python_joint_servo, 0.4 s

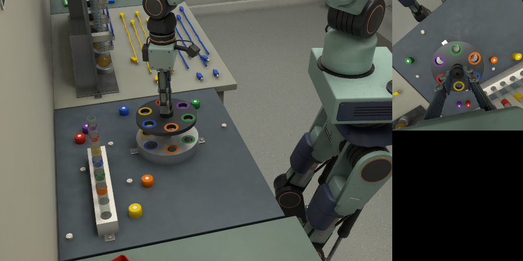R joints -42 43 -50 104 41 53 159, 517 47 153, 0 1 -100, 10 99 1, 32. Torso joints 420. Camera 462 1125 853, -2 -80 -59, -100 3 -1
arm.servo_j([-0.736, 0.753, -0.871, 1.814, 0.723, 0.923, 2.778])
arm.gripper.move(0.032)
torso.move(0.420)

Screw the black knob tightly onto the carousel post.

arm.servo_j([-0.733, 0.753, -0.864, 1.816, 0.731, 0.923, 2.774])
arm.gripper.move(0.043)
